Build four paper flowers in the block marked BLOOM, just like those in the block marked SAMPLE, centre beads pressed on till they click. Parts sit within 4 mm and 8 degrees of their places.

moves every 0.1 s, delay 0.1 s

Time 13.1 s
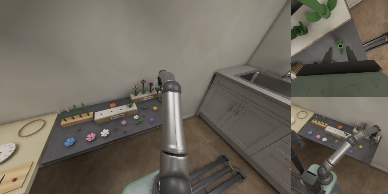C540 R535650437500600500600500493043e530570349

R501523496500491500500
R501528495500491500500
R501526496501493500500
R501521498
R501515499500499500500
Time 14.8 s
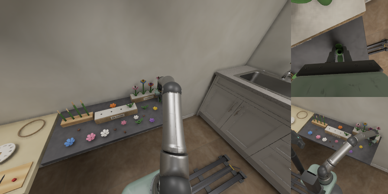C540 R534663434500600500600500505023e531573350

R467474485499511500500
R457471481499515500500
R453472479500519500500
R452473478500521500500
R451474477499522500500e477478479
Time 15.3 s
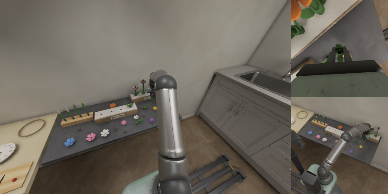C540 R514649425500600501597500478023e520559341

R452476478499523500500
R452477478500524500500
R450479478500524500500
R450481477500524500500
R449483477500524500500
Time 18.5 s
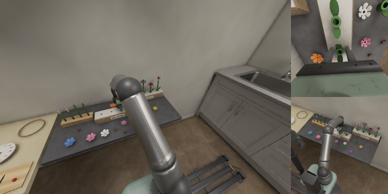C540 R446650394500600500534500406040e483552322

R504469501
R510471503499501500500
R525479508
R540489513500501500503
R551501516500502500500
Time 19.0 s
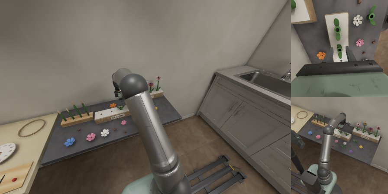C540 R454636397500600500533500406040e488547319

R556509518500502500500
R557515519500502500500
R556519518500502500500
R551521516500502500500
R545521514500502500500
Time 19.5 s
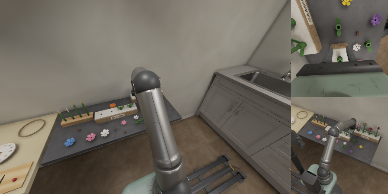C540 R485643407500600500530500404043e499547325

R532518510
R518514506
R507508502
hold
R500500500
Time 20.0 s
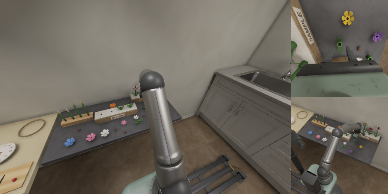C540 R497651410500600500528500404043e504550330

hold
hold
R500510500
R500521500
R500528500
R500528500500499500500e501510510
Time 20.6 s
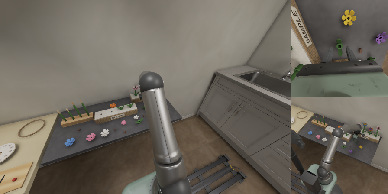C540 R497657410500600500528500404043e504552332

R500523500e502509508
R501515500e500506505
R500507500e500502502
hold
hold
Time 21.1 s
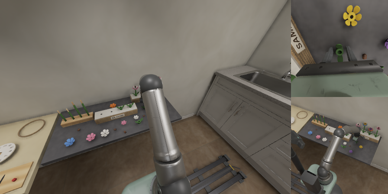C540 R497666410500600500529500404043e504556336

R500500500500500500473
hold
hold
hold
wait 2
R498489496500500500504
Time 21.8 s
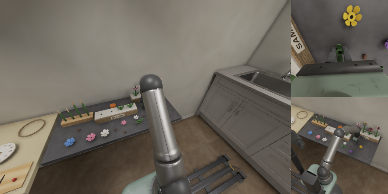C540 R497666410500600500529500404023e504556336

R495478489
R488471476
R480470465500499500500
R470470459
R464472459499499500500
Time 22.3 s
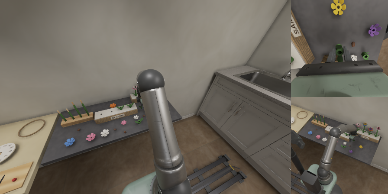C540 R490652398500600501530501405024e503546325

R457475464499498500500
R451477470
R446481479500499500500
R442483487500499500500
R440487497499498500500
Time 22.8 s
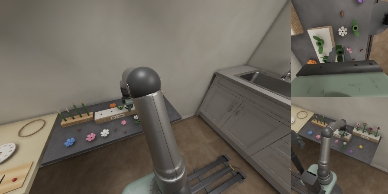C540 R464640382500600501532501405023e497537310

R439492505
R444500513
R451505516501499501500
R466511514
R481513509
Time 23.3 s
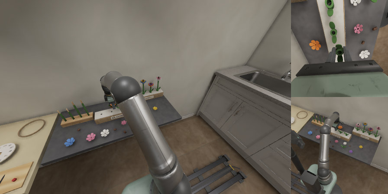C540 R434638387500600500534500406023e482547315

R493509505
hold
hold
hold
R500500500
hold
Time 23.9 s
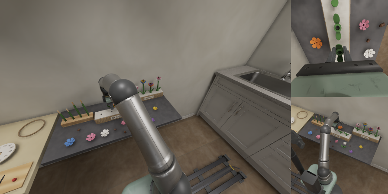C540 R431641389499600501534501406023e479551318

hold
R495507498
R491515497499499500500
R492517497
R496515498
R498512499
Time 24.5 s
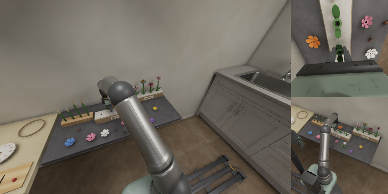C540 R428647388499600500535500406023e477554319

R499510500
R500505500
R500501500500500500517
hold
hold
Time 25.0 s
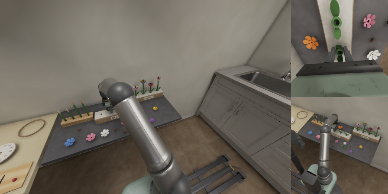C540 R428651388499600500535500406040e475555320

hold
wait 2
R500486500
R501472500
R506468498
R514473495500499499500
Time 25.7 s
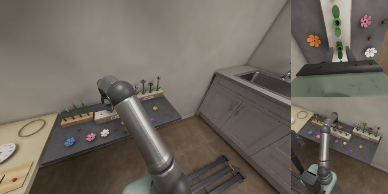C540 R428643388499600500535500406040e477553319

R531481490500497499500
R548491486500495500496
R559502483500495500500
R561509481500494500493
R561514481500493500500
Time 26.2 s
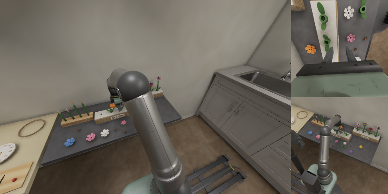C540 R451637380500600500542501409040e489541310

R561517482500494499500
R557520483499495499500
R551521485499496499500
R537518489500497500500
R522514493500498500500
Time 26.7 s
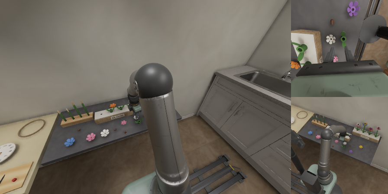C540 R482648371500600500551500414033e503533304

R510508497
hold
R500500500
hold
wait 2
R500511500
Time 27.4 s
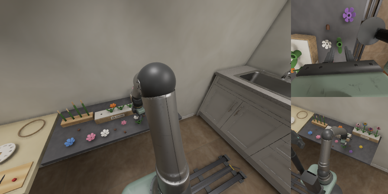C540 R485650370500600500552500415033e505533304

R500522500
R499528500500499500500
R500528500
R500522500
R500515500e500506509
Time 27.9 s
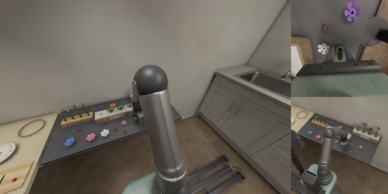C540 R485663370500600500553500415033e502537311

R500507500e502503505
hold
hold
R500500500500500500483
hold
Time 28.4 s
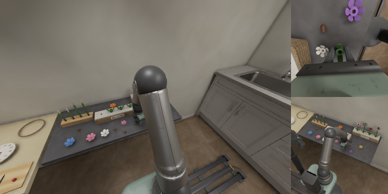C540 R485665370500600500553500415032e502538313

hold
hold
hold
R500500500500500500504
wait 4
R497489500
R491477501500501500500
R478470503500502500500
R464469506500503500500
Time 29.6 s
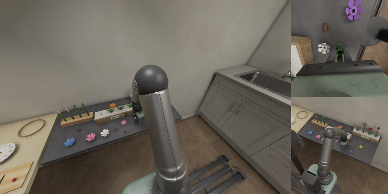C540 R483660370500600500552500415023e502536311

R454470508500504500500
R449473508500504500500
R446477508500504500500
R444480508500504500500
R444483509500504501500
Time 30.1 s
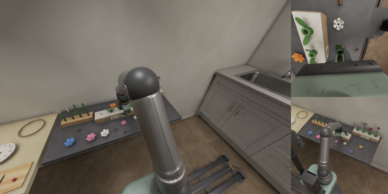C540 R459645374500600500546500411023e494537307

R444485509500505501500
R443487509500505500500
R442491509500504500500
R446498508500503501500
R453504507501503501500
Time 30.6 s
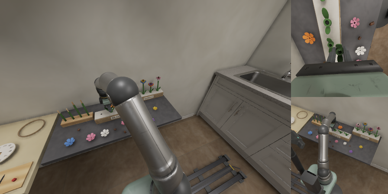C540 R427637379500600500538499408023e479547312

R468510505
R483513503
R494509502
hold
hold
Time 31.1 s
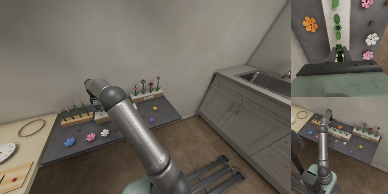C540 R412641382500600500536500407023e469557316

hold
hold
R495508498
R491515497
R492517497
R496515498
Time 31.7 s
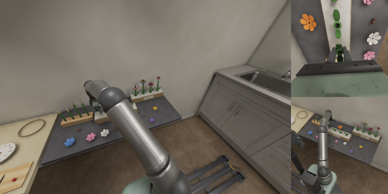C540 R410644381500600500536501407023e468559316

R498513499
R499510500
R500505500
R500502500499500500517
hold
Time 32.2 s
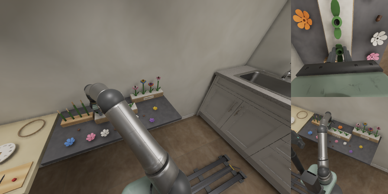C540 R409650381500600500536501407023e466561317

hold
hold
hold
hold
R500488500
R500477500
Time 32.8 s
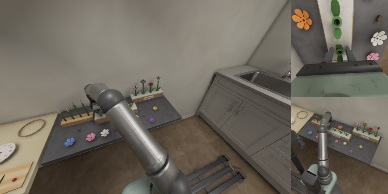C540 R409650380500600499536500407040e466562318

R501471498
R503471493
R507477481
R511488469
R514499461
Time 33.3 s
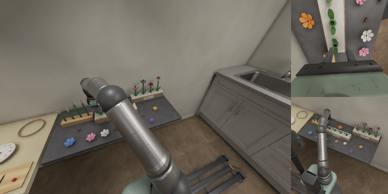C540 R411637375499600500536500407040e470554313

R516507458
R513512465
R508512477
R504508489
hold
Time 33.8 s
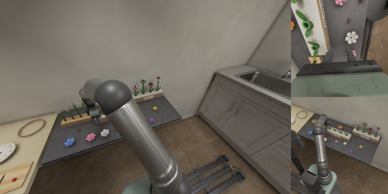C540 R417641357500600500536500407040e476543301

hold
hold
B500501500
B500506500
B500514500
B500524500
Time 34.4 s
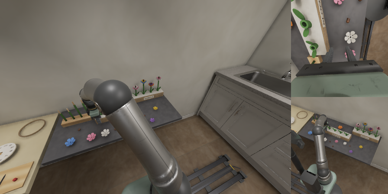C540 R417641357499600500536500407040e477543301

B500534500
B500543499
B500550499
B500556499
B500561500
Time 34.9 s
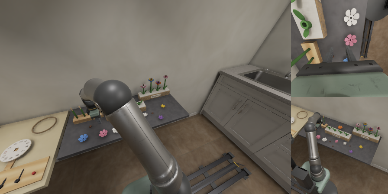C540 R417641357499600500536500407040e479543302

B500564500
B500567499
B500567499
B500566499
B500563500
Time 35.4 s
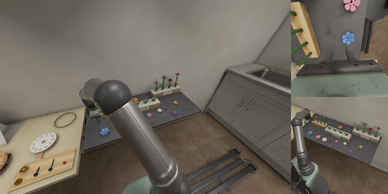C540 R417641357500600500536500407040e480543302

B500559500
B500553499
B500546499
B500539500
B500531500
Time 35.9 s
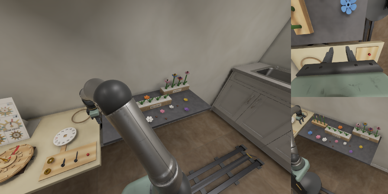C540 R417641357500600500536500407040e478543302

B500521500
B500510500
hold
hold
hold
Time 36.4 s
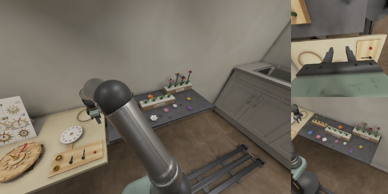C540 R417641357500600500536500407040e476543301

hold
hold
R502492507
R505484515500500500497
R510478527
R512476537
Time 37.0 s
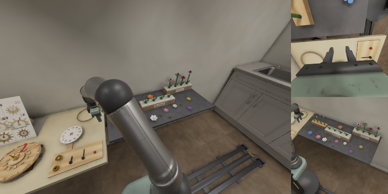C540 R418637360500600500536500407037e477543302

R514476545
R516477548500500500495
R517480550
R517484550
R515493545
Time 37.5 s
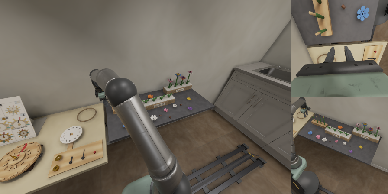C540 R426625384499600499536500407032e479548313

R512502537
R507510523
R504513512
R501509504
hold
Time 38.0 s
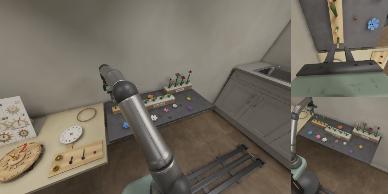C540 R432626401500600499536500407032e479557324

hold
hold
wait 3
R501500500
hold
hold
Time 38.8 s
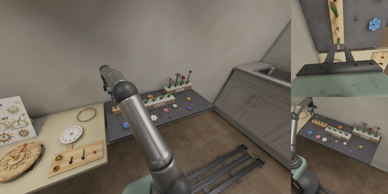C540 R432627401499600500536500407032e479557324

hold
R500511501
R500522502
R500528503500501499500
R500528502
R499523501
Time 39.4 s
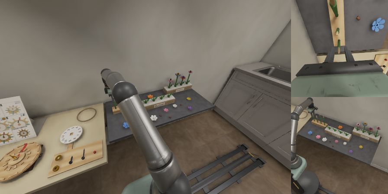C540 R433635402500600500535500406032e478559326

R500515500
R500507500
R500502500
hold
hold
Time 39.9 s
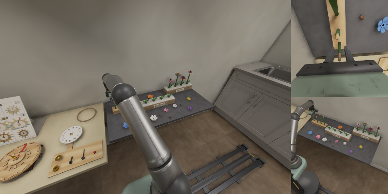C540 R432642402500600500535500406032e477561327

R500500500500500500468
hold
hold
hold
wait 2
R500488500
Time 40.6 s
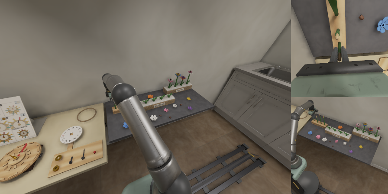C540 R432642402500600500535500406010e477561327

R500476500
R503471498
R509472494
R523473487
R537476482
